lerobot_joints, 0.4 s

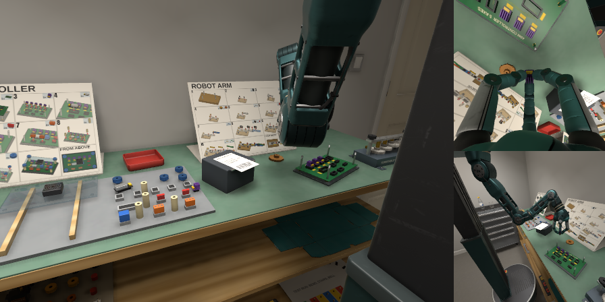R joints 31 20 106 -25 -95 -146, 429 -262 129, 0 1 -100, -28 96 1, 12, tips 0 -15 152, 13 7 152, -12 7 152. Torso joints 756. Base. Camera -167 290 365, 83 -43 -36, -45 -89 3
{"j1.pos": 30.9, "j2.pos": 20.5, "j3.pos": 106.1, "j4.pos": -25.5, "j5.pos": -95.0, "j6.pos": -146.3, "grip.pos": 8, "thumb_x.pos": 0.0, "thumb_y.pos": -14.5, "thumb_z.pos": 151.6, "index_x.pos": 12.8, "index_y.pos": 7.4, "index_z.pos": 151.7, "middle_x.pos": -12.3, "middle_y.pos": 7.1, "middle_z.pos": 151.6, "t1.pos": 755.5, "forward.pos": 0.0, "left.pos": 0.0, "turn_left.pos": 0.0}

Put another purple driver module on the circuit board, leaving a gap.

{"j1.pos": 41.6, "j2.pos": 31.5, "j3.pos": 86.7, "j4.pos": -32.9, "j5.pos": -93.5, "j6.pos": -131.4, "grip.pos": 0, "thumb_x.pos": 0.0, "thumb_y.pos": -7.0, "thumb_z.pos": 147.9, "index_x.pos": 2.8, "index_y.pos": 1.9, "index_z.pos": 146.3, "middle_x.pos": -2.4, "middle_y.pos": 1.7, "middle_z.pos": 146.3, "t1.pos": 755.6, "forward.pos": 0.1, "left.pos": 0.0, "turn_left.pos": 0.0}
